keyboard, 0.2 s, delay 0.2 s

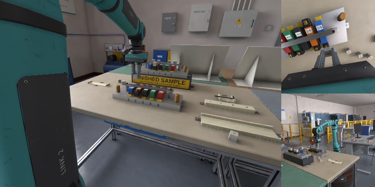R -25 190 719, -1 100 0, -91 -1 42, 21. Base. Camera 1107, 0 39 92, 100 -1 0

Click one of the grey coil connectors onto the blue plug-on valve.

> f1 x21
